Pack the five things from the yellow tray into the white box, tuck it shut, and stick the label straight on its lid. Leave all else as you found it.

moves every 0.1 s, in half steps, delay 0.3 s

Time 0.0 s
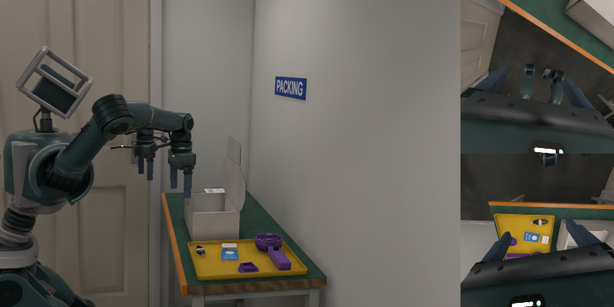C511 R465600608500600500456500590110e428533543 L420609700500600500544500410110e369572752

hold
R500496500 L500496500
R500484500e500484500 L500484500e500484500
R500470500e500468500 L500470500e500468500
R500458500e500460500 L500458500e500458500
R500450500e498458499 L500450500e501456498
R500450500e498458499 L500450500e501456498
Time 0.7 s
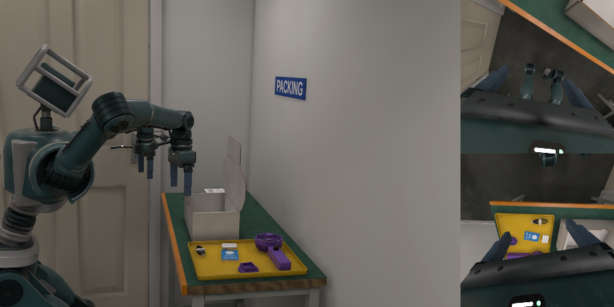C511 R465597608500600500456500590110e428532543 L420606700500600500544500410110e369570752

R500458500e500458500 L500458500e500460500
R500462500e500458500 L500462500e500460500
R500460500e500458500 L500460500e500458500
R500458500e500458500 L500458500e500458500
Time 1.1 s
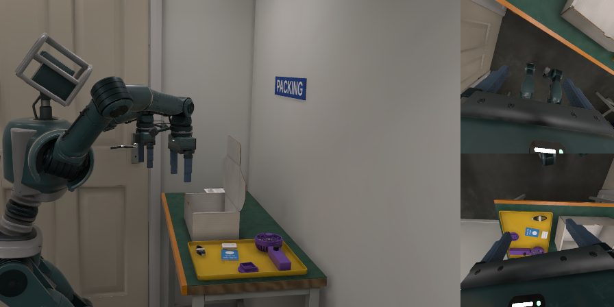C511 R465587608500600500456500590110e428522543 L420595700500600500544500410110e369561752

R500460500e500458500 L500460500e500460500
R500460500e500460500 L500460500e500460500
R500460500e500460500 L500460500e500460500
R500468500e502462501 L500468500e499462502
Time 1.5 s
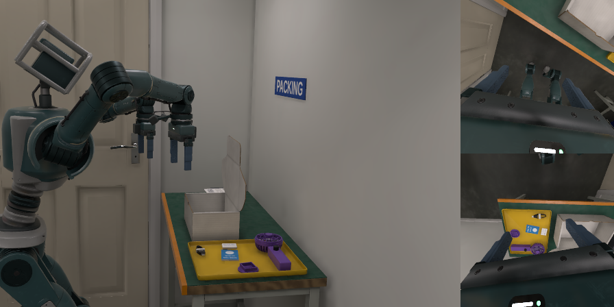C511 R465578608500600500456500590110e428513543 L420586700500600500544500410110e369551752

R500484500e504472499 L500482500e499476502
L500496500e499494502
R500500500
hold
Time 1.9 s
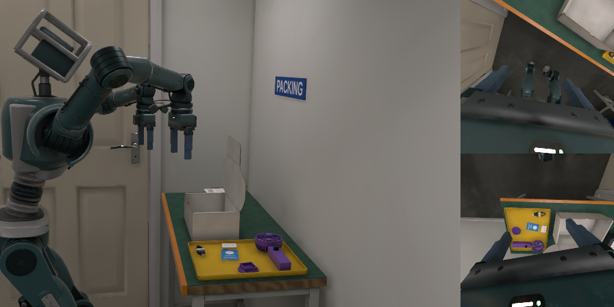C511 R465570608500600500456500590110e428504543 L420579700500600500544500410110e369543752

hold
hold
hold
L500500494497498501500
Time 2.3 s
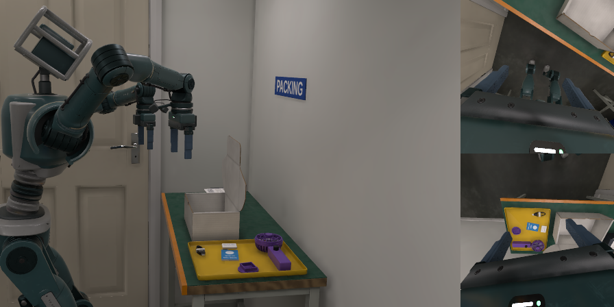C511 R465570608500600500456500590110e428503543 L420579700500600500544500410110e369542752

L498502487491496501500
L497504478487494502500e497500501
L495504466482492504500e497498501
L494502457475488504500e497502501
L493502449470484506500e494506504
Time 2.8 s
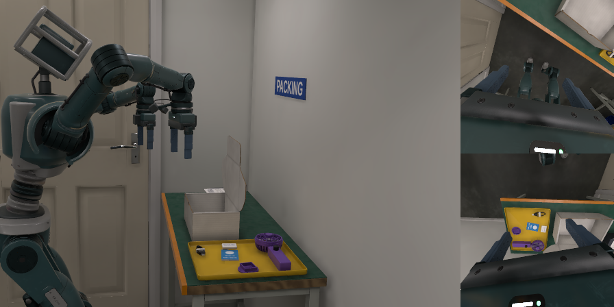C511 R465570608500600500456500590110e428503543 L420579698499600496546496411110e369542752

L494498440464480511500e494504504
L492492433459476513500e495502502
L494482428456472516500e494506504
L495474424452468521500e497512503
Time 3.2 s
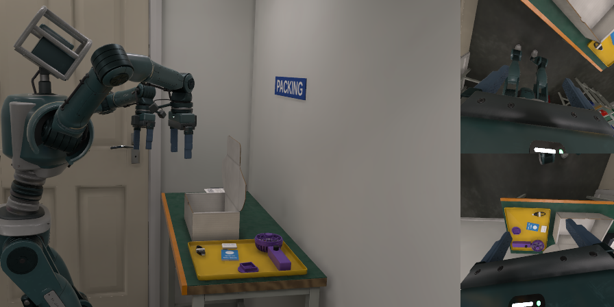C511 R465570608500600500456500590110e428503543 L419580688497597476555482419110e368543753

L501464422448462526500e494510504
L506452424444458531500e492510506
L515440429442454539500e492508506
L525430437439450546500e492510506
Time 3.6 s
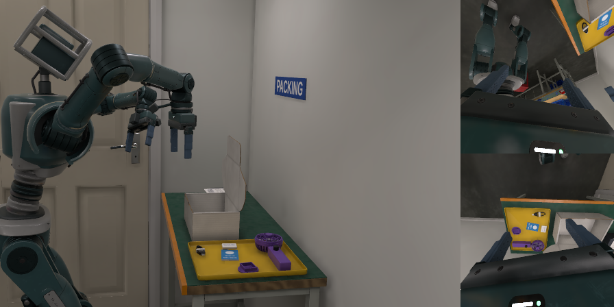C511 R465570608500600500456500590110e428503543 L418575672494582443575467443110e367544753

L539424450437446552500e492514506
L554422468437444558500e489510507
L568424488435442564500e492510504
L582432508434440572500e492514504
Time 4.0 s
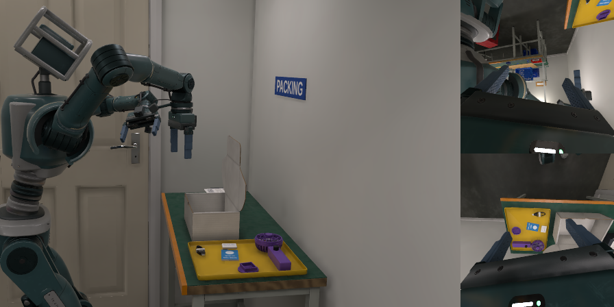C511 R465570608500600500456500590110e428503543 L422561657501548412597479489110e366546754

L594446529432440578500e492514504
L601466549433438580500e490510505
L605490569434438585500e490512505
L600516583433438586500e492514504
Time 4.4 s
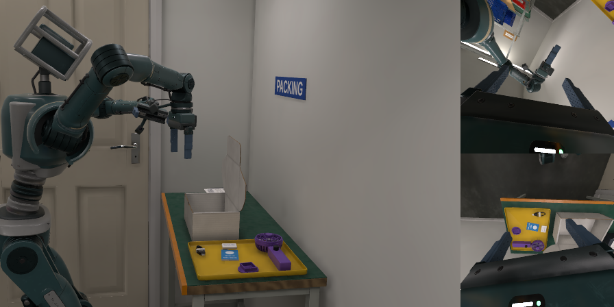C511 R465570608500600500456500590110e428503543 L438546656529508405589536530110e364548755

L590540592434438585500e494512504
Re500500500 L576558595436438583500e495504502
Re498500499 L558572593441438583500e497500501
Re500500500 L535578585446440578500e500496500
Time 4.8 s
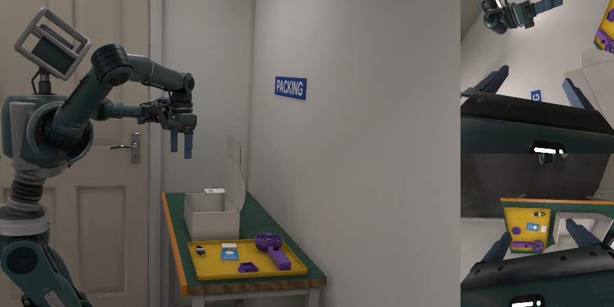C511 R465570608500600500456500590110e428503543 L460545672570496429530592525110e362550756

Re500500500 L514578573450444574500e503494499
L495574560455446571500e505492498
L477568547460448569500e505484498
L463560533468452565500e508482496
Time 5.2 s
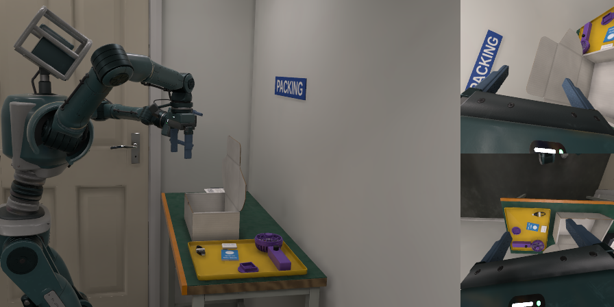C511 R465570608500600500456500590110e428503543 L471561691590523464468593480110e361550756

L450550522473458563500e511480493
L440540513478462560500
L432530505484464556500
L425522501487468553500
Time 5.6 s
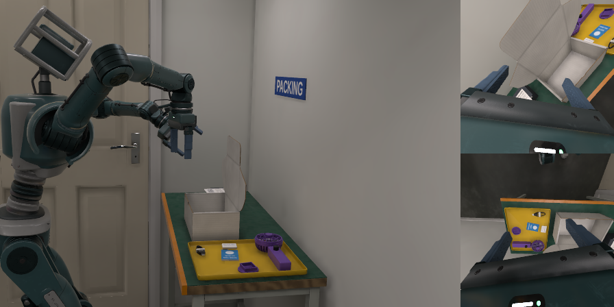C511 R465570608500600500456500590110e428503543 L465576701579559484445557439110e362548756

L422514498491472550500
L423506496494476547500
L425500496497480544500
L431496497501484539500
